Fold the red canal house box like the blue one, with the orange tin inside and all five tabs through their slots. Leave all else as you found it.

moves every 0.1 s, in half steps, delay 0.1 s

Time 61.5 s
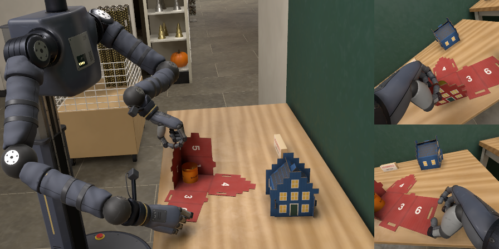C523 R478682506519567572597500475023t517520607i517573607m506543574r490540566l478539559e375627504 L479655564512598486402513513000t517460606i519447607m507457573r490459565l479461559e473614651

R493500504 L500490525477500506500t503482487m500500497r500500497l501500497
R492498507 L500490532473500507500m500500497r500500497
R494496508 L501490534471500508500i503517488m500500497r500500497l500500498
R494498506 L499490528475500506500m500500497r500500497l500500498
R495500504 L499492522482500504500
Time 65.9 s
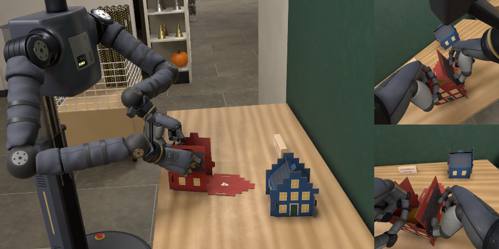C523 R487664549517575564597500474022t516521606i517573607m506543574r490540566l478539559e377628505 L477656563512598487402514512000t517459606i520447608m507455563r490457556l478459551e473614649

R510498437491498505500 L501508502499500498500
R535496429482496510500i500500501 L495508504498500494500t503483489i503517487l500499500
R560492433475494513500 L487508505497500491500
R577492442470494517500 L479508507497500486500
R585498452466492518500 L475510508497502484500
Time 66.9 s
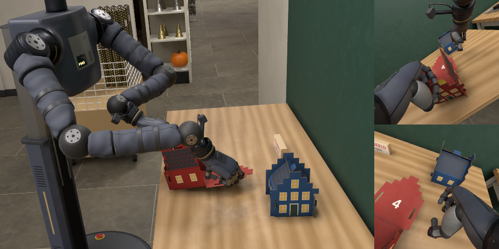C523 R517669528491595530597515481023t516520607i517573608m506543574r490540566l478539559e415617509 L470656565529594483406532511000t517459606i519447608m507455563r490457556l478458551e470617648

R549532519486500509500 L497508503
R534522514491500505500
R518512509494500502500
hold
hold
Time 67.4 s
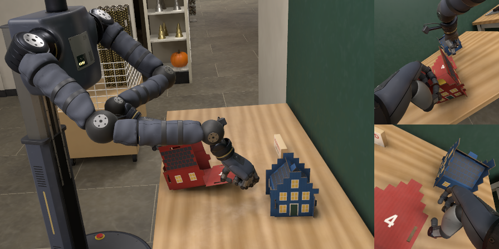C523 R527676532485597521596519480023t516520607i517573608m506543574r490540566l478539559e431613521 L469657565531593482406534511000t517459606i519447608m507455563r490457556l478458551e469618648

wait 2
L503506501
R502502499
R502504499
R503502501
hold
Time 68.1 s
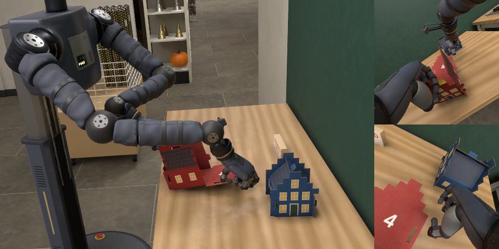C523 R527676532485597521596519480023t516520607i517573608m506543574r490540566l478539559e431613522 L469657565531593482406534511000t517459606i519447608m507455563r490457556l478458551e469618648

hold
hold
R507502515
R512502530
R515502545
R517502549 Lt504483490i504518486
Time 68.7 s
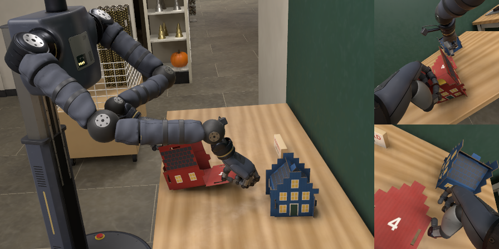C523 R528676535485597521596519480023t516520607i517573608m506543574r490540566l478539559e433613524 L469657565531593482406534511000t517460606i519447608m507455563r490457556l478458551e469618648

R515502550
R512500542
R509500533
R508498523
R499488511501500502500
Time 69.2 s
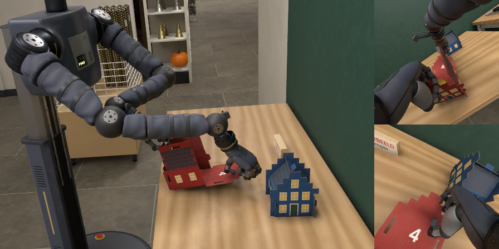C523 R531676548485597521596519480023t516520607i517573608m506543574r490540566l478539559e436613531 L469657565531593482406534511000t517460606i519447608m507455563r490457556l478458551e469618648

R493472504501500504500
R484456503501496508500e498488475 L508504499501500504500
R479446505498490513500 L516504499503500509500
R472448505495484516500 L526502495503500516500
R467456507491478518500i500500499 L532502495505500520500
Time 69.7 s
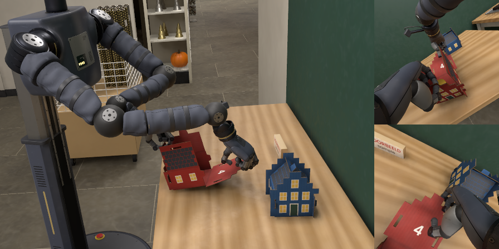C523 R527666549478596519595526484023t516520607i516573608m506543574r490540566l478539559e436610526 L471656565527595484405529512000t517460606i519447608m507455563r490457556l478458551e470617648

R465468510488474515500 L534504495505500520500
R465474510487472511500 L530506494504500518500
R463480508490474508500 L522508497504500511500e510490505
R465484510491476503500 L515510499503500508500
R469488508494480502500 L509510501
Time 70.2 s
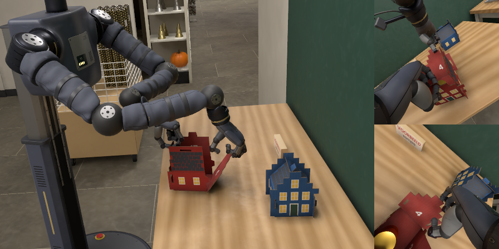C523 R517658551466594502594534503024t516520607i516574608m506543574r490540566l478539559e435609521 L477656563514598487402516513000t517460606i519447608m507455563r490457556l478458551e473614649

R477490506496486501500
R489494504 L503510501501500502500
hold
hold
hold
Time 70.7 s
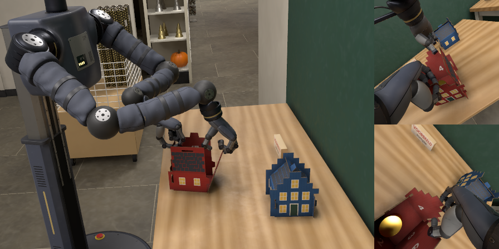C523 R513656552466594497593534510024t516520607i516574607m507543574r490540566l478539559e433609520 L478656563512598487402514513000t517460606i519447608m507455563r490457556l478458551e473614649

hold
hold
R501498497
Ri500499500
R502500499
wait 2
R492498501 L504508501
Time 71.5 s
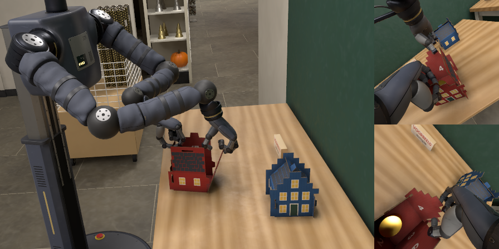C523 R513656552466594497593535510023t516520607i516573607m506543574r490540566l478539559e433609520 L478656563512598487402514513000t517460606i519447608m507455563r490457556l478458551e473614649

R482494504500498500500 L506508500
R473490507
R467490509 Lt504484491i504518485
R465492510
R469494508
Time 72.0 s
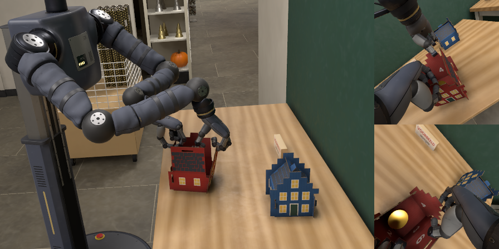C523 R505653554466594496593534510023t516520607i516573608m507543574r490540566l478539559e429611516 L478656563512598487402514513000t517460606i519447608m507455563r490457556l478458551e473614649

R474496505
R479500505
R484500503
R491500503
Ri500499500
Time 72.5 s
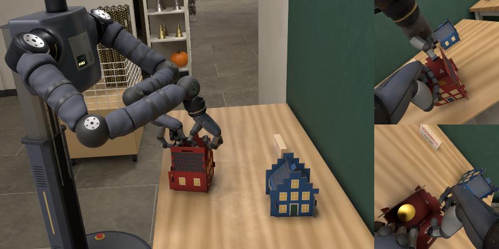C523 R500653555466594496593534510024t516520607i516574608m507543574r490540566l478539559e426612514 L478656563512598487402514513000t517460606i519447608m507455563r490457556l478458551e473614649

R498502501
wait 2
R506502498t501506500i500499500 L503506501t502492496i502510493
R514498497 L503504501t500501500i500501500
R514480497 L503502501t500502500i500499500
R509462495e509478490 L501500502t500503500i500497500
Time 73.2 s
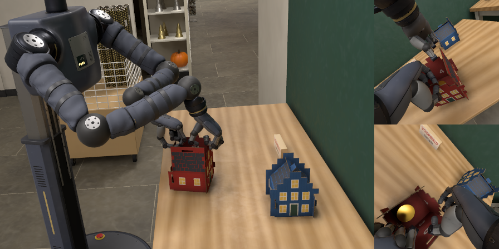C523 R502652555465594497593535510019t517525607i516574608m507543574r490540566l478539559e427612514 L479656563512598487402514513000t517461606i519447608m507455563r490457556l478458551e473614649

R497454484509506495500 L499484503t500504500i500495500
R485460474520512489500t499498500 L501466504498500501500t500508500i499491500m500501503r500501502l500501501
R476476466526516485500t500501498i501494498m500500499r500500499 L511454513492502503500t500506500i499492500m500501506r500502505l501502505
R473492463528518484500t500500499i501496500m499500500r500500501 L524452526483502506500r500501504l500501503
R471500463528518484500t501503500i501495500 L538466542475502508500m500500506r500502506l501502505e521490588
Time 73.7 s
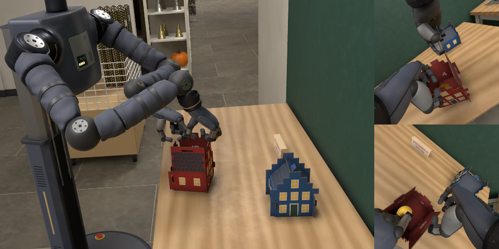C523 R499643549474596513597525506016t517526606i517571607m506543574r490540565l478539559e421611507 L480648565511598483402513513007t517468606i518437608m507456567r490458559l478460554e475612652

R471502465528518484500t500502501i500496501m500500501r500500501 L545484552470504510500t501501501m500500505r500501505l501501504e514492609
R472504467530518483500i500495500 L547492556468504511500m500501505e503496620
R473508469530518483500t500502500i500496500 L543496553468504511500r500500502l500500502e491498615
R474522479531518485500t500502500 L536508538468506511500r500500502e482500601
R478534493529518486500t500503498i501495498m500500499r500500499 L529522524468508513500l500500501
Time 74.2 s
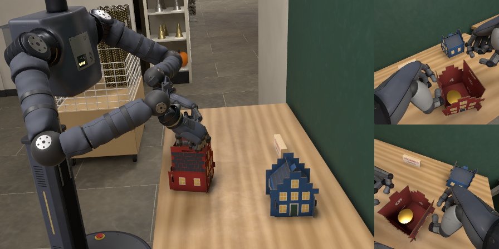C523 R493644541493591542599510494010t517529606i518565608m506543574r490540566l478539559e399616499 L491644577501590457401507513008t518469607i518436608m507457574r490459565l479461559e477611679

R485544505529518486500t501510496i502489495m500500497r500500497l501501498 L521536512470510512500
R487546511529516486500t500500499i500498500m500501500r500500499l501500500 L516542503472510512500
R487544511526516489500t500498502i499504502m500500501r500500501l500500501 L511540501476510510500
R489538510522514490500 L508534497479508507500
R491530510518510492500m500500501 L508526497483506506500
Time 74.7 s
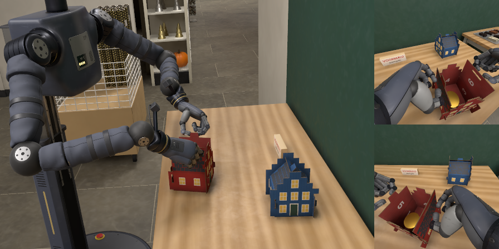C523 R489655544511577563598502480006t517532606i518562607m506543574r490540566l479539559e382624501 L495653579487576436402501521008t518470607i518436608m507457574r490459566l479461559e470613694

R494522508513508494500 L505520496487504505500
R500512513 L500512487
R505504521502502499500 L494504477
R506500525 L492500469e507506472
R506500525 L491502467500500500500
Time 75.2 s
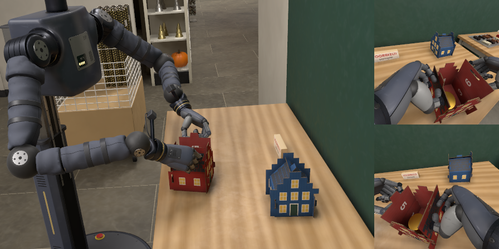C523 R489658549517571569597500476008t517531607i518564608m506544574r490540566l478539560e378629506 L495657574484571431403501524008t518470607i518436608m507457574r490459566l479461559e468617693

R505500521 L491502467
R505500520 L492506469
R503502514 L493508473
R501502510 L493510479
L495506487
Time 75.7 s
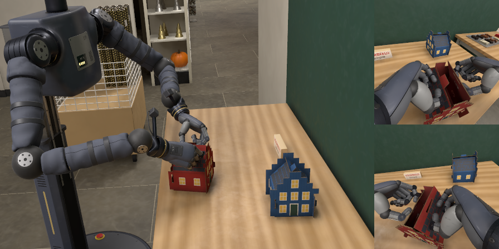C523 R490659553517571569597500476008t517530607i518564608m506544574r490540566l478539560e380630508 L493658567484571431403501524008t518470607i518436608m507457574r490459566l479461559e468619686

Li499500500
hold
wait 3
R498500501
R496500501
hold
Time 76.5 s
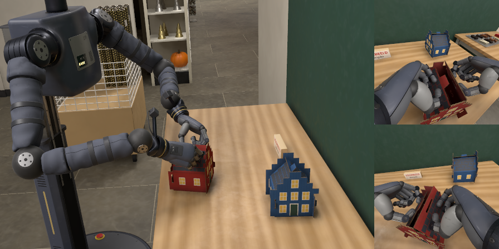C523 R490659553517571569597500476008t517530607i518564608m506544574r490540566l478539560e380631508 L493659565484571431403501524008t518470607i518436608m507457574r490459566l479461559e468620685

hold
hold
R501502504i500499501 L499502498
R503502508 L499504496
R501504510 L498504494
R501504510 L499504496
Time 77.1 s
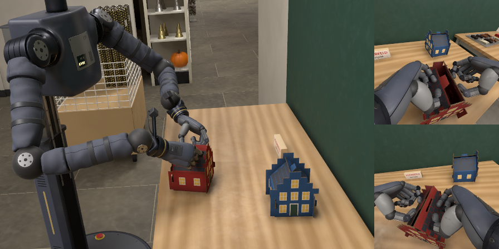C523 R490659554517571569597500476008t517530607i518563608m506544574r490540566l478539560e380631509 L493659565484571431403501524008t518470607i518436608m507457574r490459566l479461559e467620684

R501502510 L499502496
R503502508i500500499 L499502496
R502502506 L498502494
R501504508 L498504494i500500501
R501504508 L499502498
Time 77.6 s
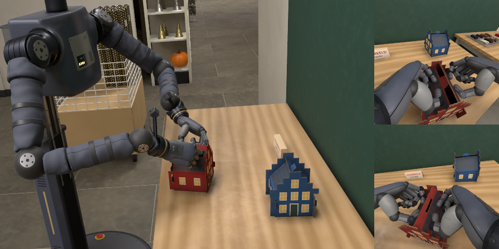C523 R490660556517571569597500476008t517530607i518563607m506544574r490540566l478539560e380632510 L492660564484571431403501524008t518470607i518436607m507457574r490459566l479461559e467621683

R503504508
R503504508 L501498502
R503506509i500501501 L501498504i499500501
R501506510
R501506508
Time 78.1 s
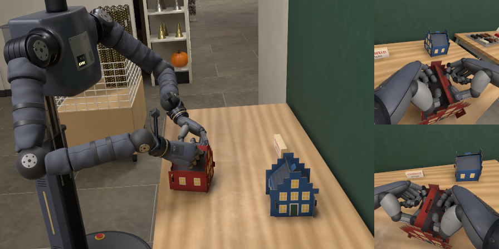C523 R491661558517571569597500476008t517531607i518563608m506544574r490540566l478539560e381633512 L493660564484571431403501524008t518470607i518437609m507457574r490459566l479461559e467621684

Li500499500
hold
Li500499499
hold
R500502500 L501498502
R497490491t500499500 L502486512
R490474478 L505472526
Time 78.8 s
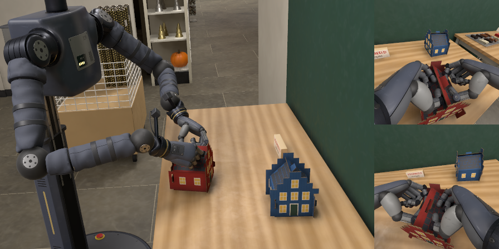C523 R491661559517571569597500476008t517531607i518564608m506544574r490540566l478539560e381633512 L492660564484571431403501524008t518470607i518436608m507457574r490459566l479461559e467621684

R485454461 L504454543i500501500e515466545
R479442450 L506442555
R478438446 L507440557
R479442450 L505444553
R484452459 L505454545
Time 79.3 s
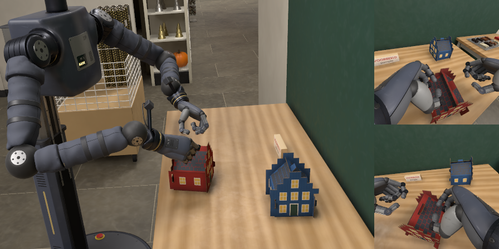C523 R487650548517571568597500476009t517530606i518564608m506544574r490540566l478539560e377626503 L494647576484571431403501523008t518470607i518436608m507457574r490459566l479461559e470613695

R487464468 L505464532
R494480483 L502480518
hold
hold
hold
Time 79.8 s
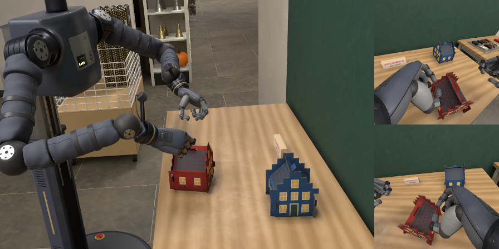C523 R484642541517571568597500476009t517530606i518564608m506544574r490540566l478539560e374621498 L494640583484571431403501523008t518470607i518437608m507457574r490459566l479461559e470607703

hold
hold
hold
hold
hold
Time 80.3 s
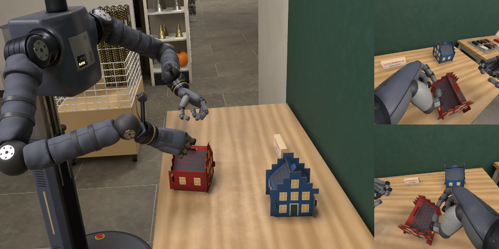C523 R484642541517571569597500476009t517530606i518564608m506544574r490540566l478539560e375621498 L494640583484571431403501524008t518470607i518437608m507457574r490459566l479461559e470607703

hold
hold
hold
hold
hold
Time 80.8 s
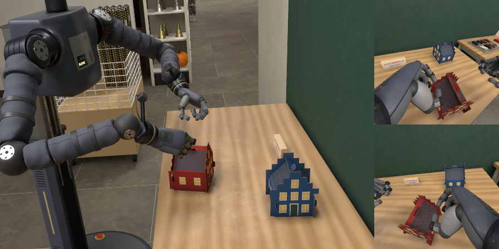C523 R484642541517571569597500476009t517530606i518564608m506544574r490540566l478539560e375621498 L495640583484571431403501524008t518470607i518437608m507457574r490459566l479461559e470607703

done
